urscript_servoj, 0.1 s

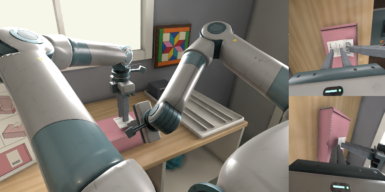R joints 111 3 -113 127 49 -92 40, 572 47 91, 80 2 -60, 60 1 80, 0. L joints 113 17 -113 88 114 -76 -25, 639 51 95, 0 -1 -100, -100 -3 0, 28. Torso joints 518. Base. Camera 13 301 534, 78 -43 -46, -48 -88 1
servoj([1.9315, 0.0495, -1.9765, 2.2246, 0.8558, -1.5994, 0.6932]) # right
rq_move(255) # right
servoj([1.9724, 0.2929, -1.9741, 1.5282, 1.9814, -1.3199, -0.4349]) # left
rq_move(198) # left
set_torso([0.518])
set_base([0.000, 0.000, 0.0000])

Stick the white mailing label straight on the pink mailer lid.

servoj([1.9346, 0.0519, -1.9730, 2.2265, 0.8599, -1.5987, 0.6915]) # right
rq_move(227) # right
servoj([1.9512, 0.2914, -1.9874, 1.5399, 1.9589, -1.2882, -0.4227]) # left
set_base([0.000, 0.000, -0.0005])
